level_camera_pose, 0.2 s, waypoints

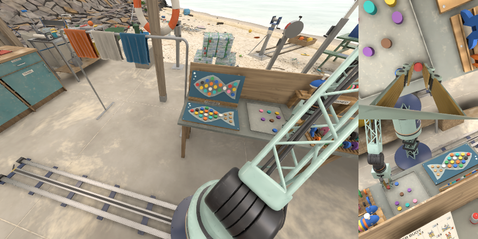R 806 738 574, 0 100 0, 73 0 -69, 30. Base. Camera 772, 0 73 68, 100 0 0
R701684393500600500573500431030 B500500500

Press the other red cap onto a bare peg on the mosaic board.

R702685393500600500573500431000
